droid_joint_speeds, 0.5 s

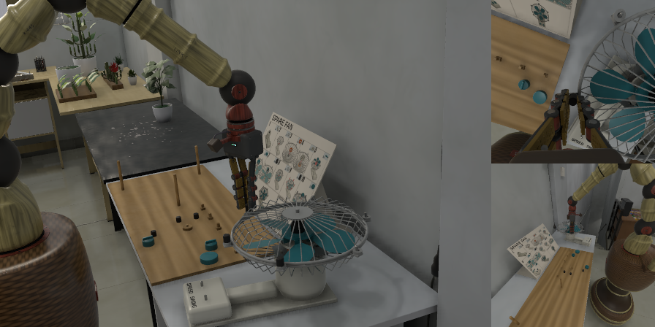R joints 11 12 31 90 1 47 -35, 587 -100 923, 1 1 -100, 41 -91 0, 13. Torso joints 169. Base. Camera 207 -1337 1476, 28 90 -33, 94 -32 -8

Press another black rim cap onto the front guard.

[0.00, 0.03, 0.02, 0.00, 0.00, -0.04, 0.00, 1.00, -0.001, 0.000, 0.000, 0.000]
